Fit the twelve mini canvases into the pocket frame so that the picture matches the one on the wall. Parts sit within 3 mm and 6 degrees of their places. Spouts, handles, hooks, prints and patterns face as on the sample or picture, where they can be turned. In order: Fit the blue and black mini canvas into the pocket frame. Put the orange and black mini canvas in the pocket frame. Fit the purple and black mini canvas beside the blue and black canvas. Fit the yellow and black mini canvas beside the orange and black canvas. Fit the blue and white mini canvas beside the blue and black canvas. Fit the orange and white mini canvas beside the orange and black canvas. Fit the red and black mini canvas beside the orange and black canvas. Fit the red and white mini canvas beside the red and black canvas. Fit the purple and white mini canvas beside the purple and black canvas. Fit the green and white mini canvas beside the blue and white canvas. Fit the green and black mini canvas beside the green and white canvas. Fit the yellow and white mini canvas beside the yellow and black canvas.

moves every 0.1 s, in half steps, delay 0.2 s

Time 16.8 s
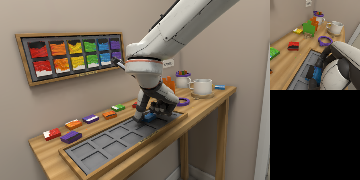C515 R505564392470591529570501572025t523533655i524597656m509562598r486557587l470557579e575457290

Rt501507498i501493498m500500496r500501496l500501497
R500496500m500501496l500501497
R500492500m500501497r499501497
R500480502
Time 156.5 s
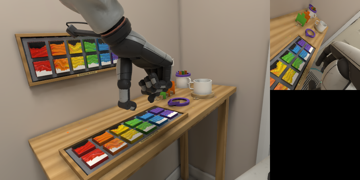C515 R504538353497600500571502571032t523530658i522604660m509561605r486557593l470556584e585458326

R548500466523502522500
R546502466520502520500
R543502469520500517500
R536502477515500513500
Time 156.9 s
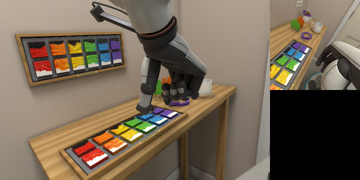C515 R514538346479596519571501571032t523530658i522604660m509561606r486557594l470556584e604457327

R524502485510500508500
R513500493505502503500
hold
R500500500
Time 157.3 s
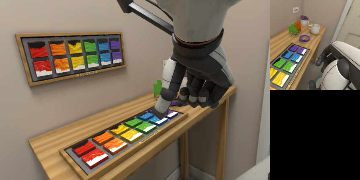C515 R520538342470591529570500571032t523530658i522604660m509561606r486557594l470556584e613459332

hold
hold
hold
hold
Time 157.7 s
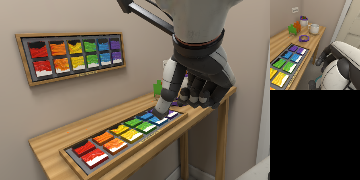C515 R520538342471591530571500571032t523530658i522604660m509561606r486557594l470556584e612459332

hold
hold
hold
hold
